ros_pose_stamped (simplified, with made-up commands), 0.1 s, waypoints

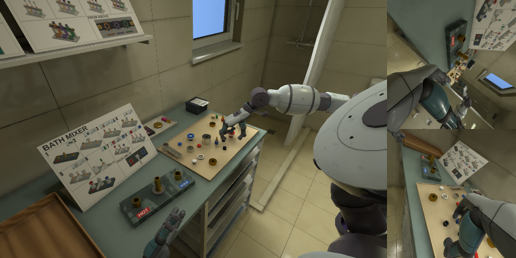R 649 -366 876, -1 0 -100, 71 70 0, 38, tips 22 18 144, 22 98 145, 8 55 93. L 503 179 972, 7 -85 52, -45 44 78, 119, tips 21 14 152, 30 -130 154, 6 -130 154. Base. Camera 236 388 1504, 56 -61 -56, -75 -67 -1
right_pose: {position: {x: 0.6487, y: -0.3664, z: 0.8758}, orientation: {x: -0.387, y: -0.922, z: -0.001, w: 0.004}}
right_gripper: {position: 0.0383}
right_thumb: {thumb_x: 0.0221, thumb_y: 0.0176, thumb_z: 0.1437}
right_index: {index_x: 0.0223, index_y: 0.0980, index_z: 0.1451}
right_middle: {middle_x: 0.0084, middle_y: 0.0545, middle_z: 0.0925}
left_pose: {position: {x: 0.5030, y: 0.1786, z: 0.9724}, orientation: {x: 0.481, y: -0.081, z: 0.217, w: 0.845}}
left_gripper: {position: 0.1190}
left_thumb: {thumb_x: 0.0214, thumb_y: 0.0136, thumb_z: 0.1519}
left_index: {index_x: 0.0299, index_y: -0.1296, index_z: 0.1536}
left_middle: {middle_x: 0.0058, middle_y: -0.1301, middle_z: 0.1545}
base: {forward: 0.0000, left: 0.0000, turn_left: 0.000}

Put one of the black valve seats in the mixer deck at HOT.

right_pose: {position: {x: 0.6511, y: -0.3638, z: 0.8708}, orientation: {x: -0.388, y: -0.922, z: -0.002, w: 0.005}}
right_gripper: {position: 0.0350}
right_thumb: {thumb_x: 0.0231, thumb_y: 0.0216, thumb_z: 0.1377}
right_index: {index_x: 0.0233, index_y: 0.0950, index_z: 0.1391}
right_middle: {middle_x: 0.0089, middle_y: 0.0539, middle_z: 0.0926}
left_pose: {position: {x: 0.5033, y: 0.1790, z: 0.9720}, orientation: {x: 0.477, y: -0.081, z: 0.224, w: 0.846}}
left_thumb: {thumb_x: 0.0214, thumb_y: 0.0135, thumb_z: 0.1519}
base: {forward: 0.0001, left: -0.0005, turn_left: -0.001}
